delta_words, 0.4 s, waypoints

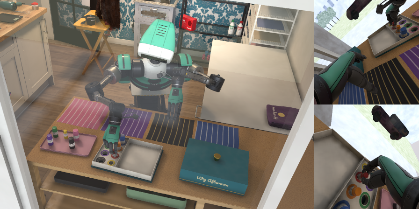R -141 1126 1125, -1 100 0, -14 0 -99, 12, tips 15 32 124, 25 58 126, 6 60 125, -10 42 56, -22 42 51. L 145 1017 1334, 0 100 0, 14 0 99, 96, tips 15 12 123, 21 -106 124, 4 -106 125, -13 -107 122, -28 -104 102. Base. Camera 1993, 4 59 81, 100 -7 0

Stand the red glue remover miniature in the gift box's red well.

R right 0 open 7t500497500i500503500m500504500r500500500l501499501 L right 0 B500500500
